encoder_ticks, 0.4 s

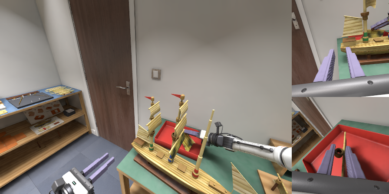R joints 70 51 -107 54 31 22 -84, 712 -384 96, 83 37 -40, 9 -81 -58, 26. L joints 10 43 -38 103 -42 5 81, 545 106 146, 75 -66 -9, -66 -75 0, 30. Torso joints 390. Base. Camera 162 -14 624, 91 -14 -40, -15 -99 0
2842,2627,829,2661,2405,2296,1098,26,2163,2536,1615,3223,1575,2100,2967,30,390,0,0,2048

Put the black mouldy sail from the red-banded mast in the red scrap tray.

2835,2623,833,2653,2406,2300,1095,66,2163,2536,1616,3223,1575,2101,2967,30,390,0,0,2048
